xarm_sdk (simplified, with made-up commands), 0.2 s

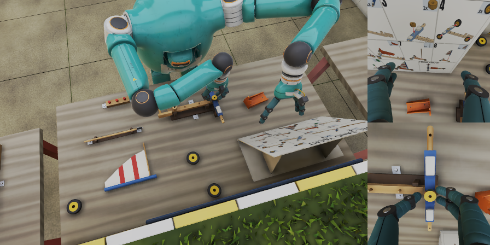R 340 96 878, 0 0 -100, -8 100 0, 29, tips 0 -24 145, 12 22 146, -12 22 147. L 543 270 1006, 42 0 -91, 0 -100 0, 126, tips 0 75 145, 12 -74 147, -12 -74 147. Base. Camera 769 -159 1715, -38 10 -92, 26 96 0
right.set_servo_cartesian([340.4, 95.7, 877.7, -180.0, 0.1, -175.2])
right.set_gripper_position(193)
right.move_thumb(0.0, -23.5, 145.3)
right.move_index(11.5, 21.9, 146.2)
right.move_middle(-11.5, 22.3, 146.6)
left.set_servo_cartesian([543.4, 269.6, 1006.2, 179.8, -24.9, 0.0])
left.set_gripper_position(850)
left.move_thumb(0.0, 75.1, 145.4)
left.move_index(11.5, -74.0, 146.6)
left.move_middle(-11.5, -74.0, 146.6)
base.move(0.0, 0.0, 0.0)

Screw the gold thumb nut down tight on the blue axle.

right.set_servo_cartesian([340.3, 96.2, 877.7, -180.0, 0.1, -175.3])
right.set_gripper_position(180)
right.move_thumb(0.0, -21.6, 145.3)
right.move_index(11.5, 20.4, 146.2)
right.move_middle(-11.5, 20.3, 146.6)
left.set_servo_cartesian([543.3, 270.0, 1006.0, 179.8, -24.9, 0.0])
base.move(0.0, -0.1, 0.0)
